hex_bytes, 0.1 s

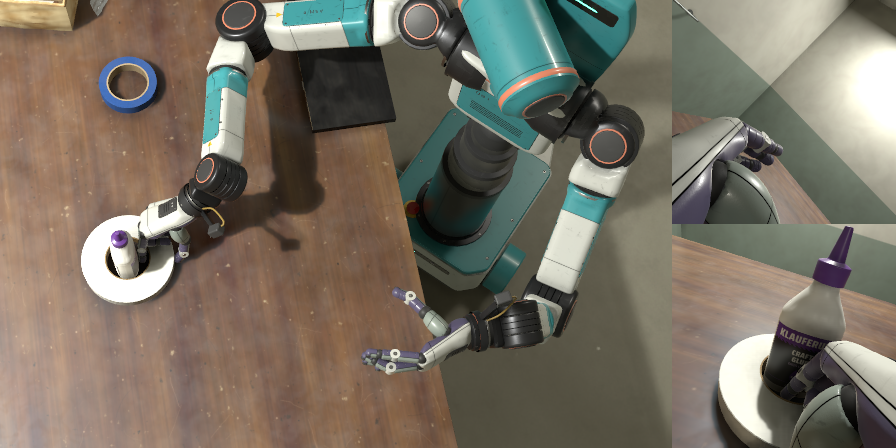R -167 1949 620, -5 92 -40, -100 -7 -6, 28, tips 16 15 122, 15 80 123, 7 35 84, -8 31 74, -18 31 68. L 216 1658 423, -90 4 43, 44 8 90, 93, tips 15 10 122, 21 -103 119, 4 -105 123, -13 -106 119, -28 -102 98. Camera 1967, 8 94 33, 100 -8 0

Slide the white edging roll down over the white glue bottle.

8288087A2800800800B618008008008008008007FD8058187FF80480E800800800800800800800800800000800800800800800800800800800800800800800800800
